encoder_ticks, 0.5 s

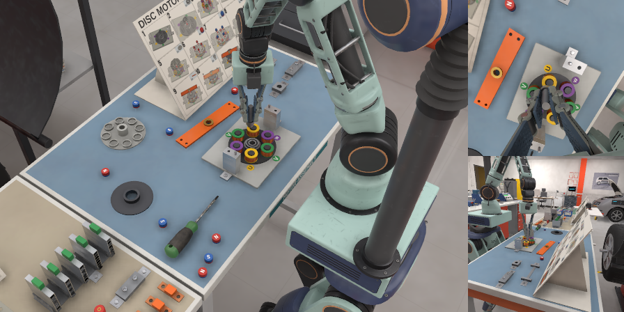R joints -23 22 -47 129 26 38 9, 373 -118 92, 0 -1 -100, -78 -62 1, 13. Torso joints 388. Base. Camera -149 731 1039, 37 -55 -75, -82 -57 1
1789,2300,1517,3515,2339,2480,2151,13,388,0,0,2048

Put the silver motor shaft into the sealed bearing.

1739,2280,1511,3588,2357,2430,2157,7,388,0,0,2048
